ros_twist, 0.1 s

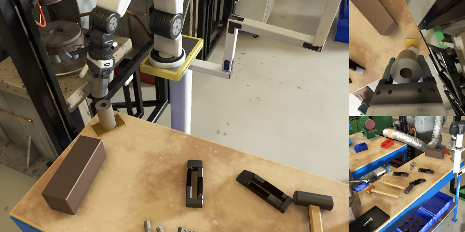R 440 -66 187, 31 -13 -94, -40 -92 -1, 49. Camera 950 411 726, -64 -29 -71, -40 91 -2

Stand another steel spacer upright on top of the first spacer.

twist: {linear: {x: -0.035, y: -0.024, z: -0.104}, angular: {x: 0.02, y: -0.03, z: -0.07}}
gripper: {position: 0.039}
